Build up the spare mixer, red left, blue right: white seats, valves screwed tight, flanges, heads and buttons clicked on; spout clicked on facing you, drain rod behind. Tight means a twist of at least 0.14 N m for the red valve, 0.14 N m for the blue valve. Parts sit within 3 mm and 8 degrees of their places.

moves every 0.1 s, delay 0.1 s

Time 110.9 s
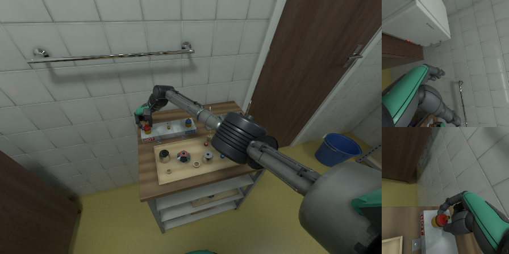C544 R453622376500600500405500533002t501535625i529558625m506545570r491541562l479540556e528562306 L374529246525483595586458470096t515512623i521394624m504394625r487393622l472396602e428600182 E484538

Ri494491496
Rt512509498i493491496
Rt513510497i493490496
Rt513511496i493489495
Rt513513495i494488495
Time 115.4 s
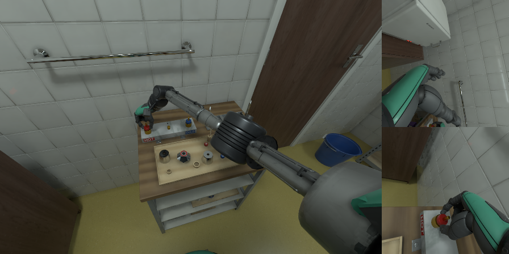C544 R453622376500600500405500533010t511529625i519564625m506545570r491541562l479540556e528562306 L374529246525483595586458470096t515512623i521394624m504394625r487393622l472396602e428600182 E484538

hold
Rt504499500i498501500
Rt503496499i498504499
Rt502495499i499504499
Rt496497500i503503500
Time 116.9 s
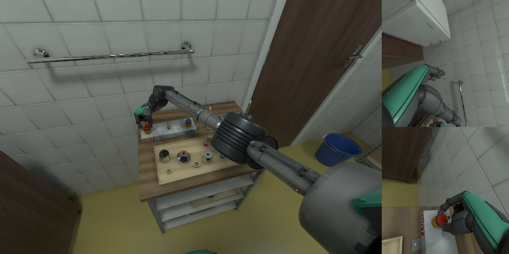C544 R453622376500600500405500533004t503533625i528559626m506545570r491541562l479540556e528562306 L374529246525483595586458470096t515512623i521394624m504394625r487393622l472396602e428600182 E484538

Rt513510496i493491495
Rt513511496i493490495
Rt512513496i494488496
Rt511514496i495487496
Rt509515496
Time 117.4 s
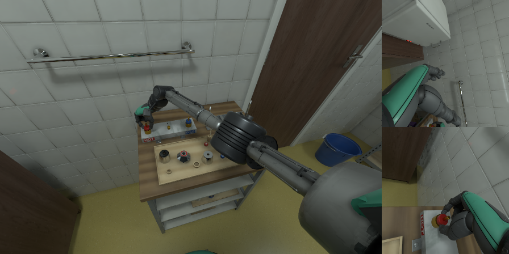C544 R453622376500600500405500533011t513529625i517564625m506545570r491541562l479540556e528562306 L374529246525483595586458470096t515512623i521394624m504394625r487393622l472396602e428600182 E484538

Rt504500500i498500500
Rt502497500i499503500
Rt502495500i499504500
Rt498497499i501503499
Rt491499500i507501500
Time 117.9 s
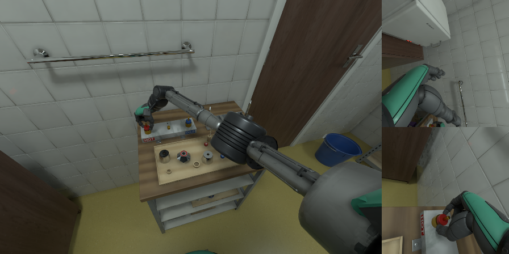C544 R453622376500600500405500533017t516524625i515568625m506545570r491541562l479540556e528562306 L374529246525483595586458470096t515512623i521394624m504394625r487393622l472396602e428600182 E484538

Rt485504500i514497500
Rt485507500i515493500
Rt491509499i509492499
Rt500510499i500490498
Rt508513499i493487497
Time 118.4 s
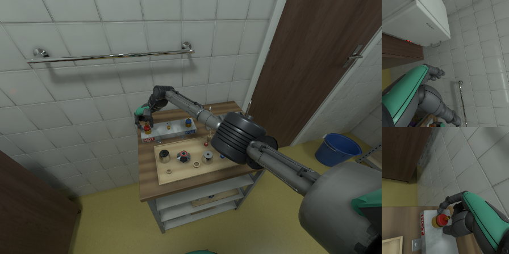C544 R453622376501600500405500533004t499533624i531560624m506545570r491541562l479540556e528562306 L374529246525483595586458470096t515512623i521394624m504394625r487393622l472396602e428600182 E484538

Rt511513499i493487497
Rt512508500i494491498
Rt512508499i494491497
Rt513508498i494491496
Rt513510497i494491495
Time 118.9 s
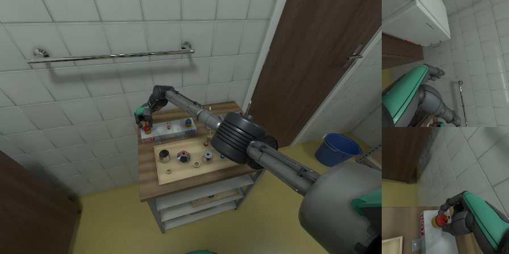C544 R453622376500600500405500533004t503533625i527560626m506545570r491541562l479540556e528562306 L374529246525483595586458470096t515512623i521394624m504394625r487393622l472396602e428600182 E484538

Rt513511496i493490495
Rt513512496i493489495
Rt512513496i494488496
Rt511515496
hold
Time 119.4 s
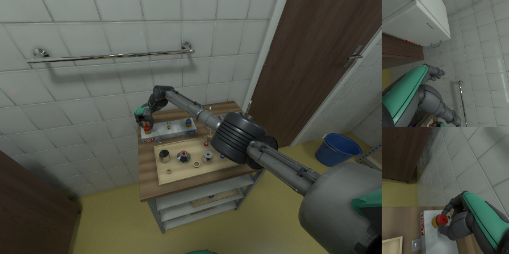C544 R453622376500600500405500533011t514528625i516565625m506545570r491541562l479540556e528562306 L374529246525483595586458470096t515512623i521394624m504394625r487393622l472396602e428600182 E484538

Rt503499499i499502500
Rt501495499i499504500
Rt500495500i500504500
Rt494497500i505502500
Rt487502500i511498500
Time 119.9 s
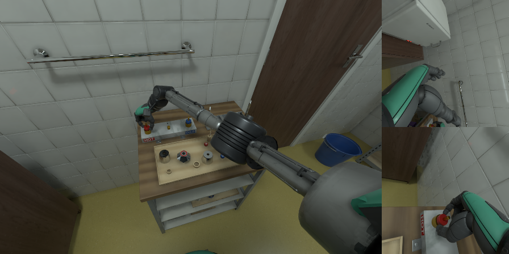C544 R453622376500600500405500533018t515523624i517569626m506545570r491541562l479540556e528562306 L374529246525483595586458470096t515512623i521394624m504394625r487393622l472396602e428600182 E484538

Rt484507500i515494500
Rt488509500i512492500
Rt497510500i504491499
Rt506512499i496489497
R500500500t510513498i492487496
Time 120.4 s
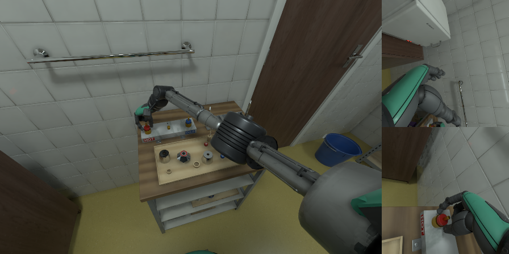C544 R453622376501600500405500533002t500534625i530558625m506545570r491541562l479540556e528562306 L374529246525483595586458470096t515512623i521394624m504394625r487393622l472396602e428600182 E484538

Rt512508499i494490497
Ri494491497
Rt512508499i494491496
Rt512509498i493491496
Rt513510497i493490496
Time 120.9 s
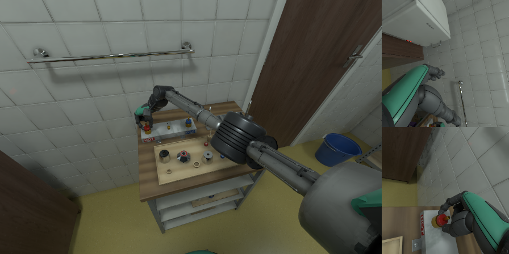C544 R453622376500600500405500533006t504532625i526560625m506545570r491541562l479540556e528562306 L374529246525483595586458470096t515512623i521394624m504394625r487393622l472396602e428600182 E484538

Rt513511496i493490495
Rt513513496i494489496
Ri495487496
Rt510515496
Rt504500500i498501500
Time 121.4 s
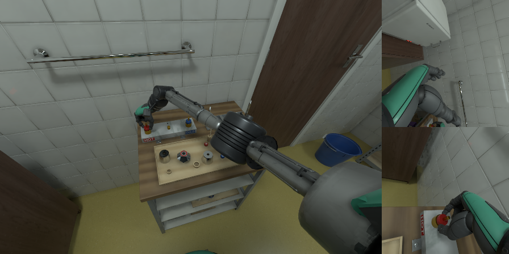C544 R453622376500600500405500533011t515528625i515565626m506545570r491541562l479540556e528562306 L374529246525483595586458470096t515512623i521394624m504394625r487393622l472396602e428600182 E484538

Rt502497499i500503499
Rt500495499i499504499
Rt497497500i503503500
Rt489500500i509500500
Rt484505500i514496500
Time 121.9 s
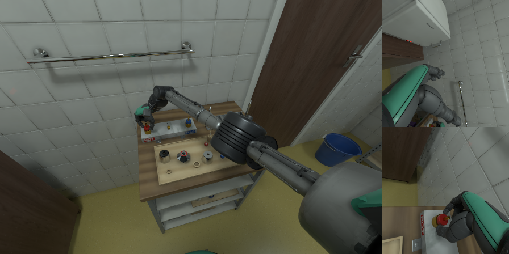C544 R453623376501600500405500533018t512524625i519569625m506545570r491541562l479540556e528562306 L374529246525483595586458470096t515512623i521394624m504394625r487393622l472396602e428600182 E484538

Rt485508500i514493500
Rt493509500i507492500
Rt503511499i499489498
Rt510513498i493486496
Rt511513498i493487496
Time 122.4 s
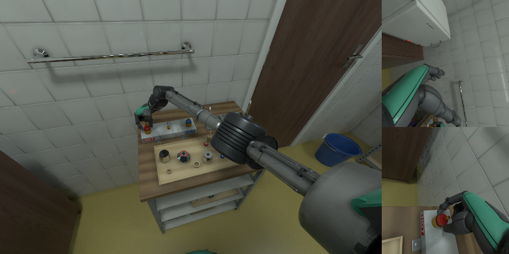C544 R453623376501600500405500533001t501535624i530558625m506545570r491541562l479540556e528562306 L374529246525483595586458470096t515512623i521394624m504394625r487393622l472396602e428600182 E484538

Rt512508499i494491497
Ri494491497
Rt512508498i493491496
Rt513509497i493491495
Rt513511496i493490495
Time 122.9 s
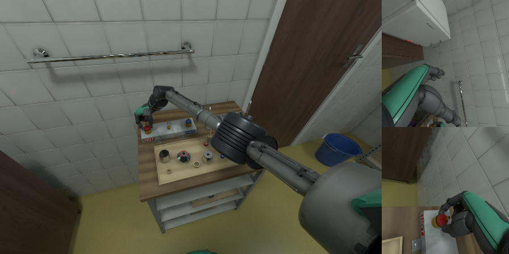C544 R453623376500600500405500533007t505531625i525561625m506545570r491541562l479540556e528562306 L374529246525483595586458470096t515512623i521394624m504394625r487393622l472396602e428600182 E484538

Rt513512496i494489495
Rt512514496i495488496
Rt510515496
hold
Rt503498500i498502500
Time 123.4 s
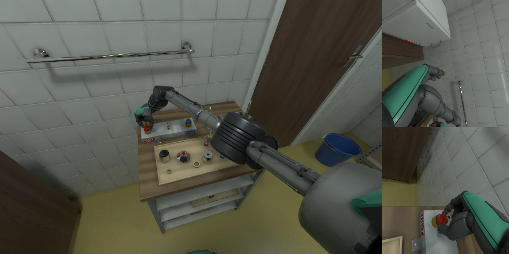C544 R453623376500600500405500533011t514528625i516565625m506545570r491541562l479540556e528562306 L374529246525483595586458470096t515512623i521394624m504394625r487393622l472396602e428600182 E484538

Rt502495500i498505500
Rt500496500i500504500
Rt493498500i506502500
Rt486503500i513497500
Rt484507500i515493500
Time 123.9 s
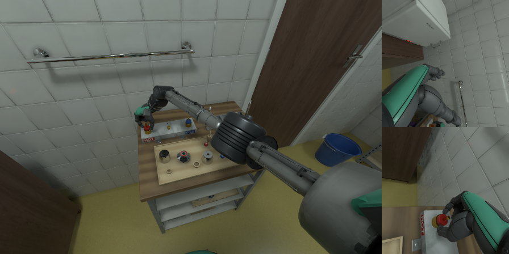C544 R453623376500600500405500533017t509524625i522568626m506545570r491541562l479540556e528562306 L374529246525483595586458470096t515512623i521394624m504394625r487393622l472396602e428600182 E484538

Rt489509499i510492499
Rt499510499i502491499
Rt507512499i495488498
Rt511513498i493487496
Rt511507500i494491497
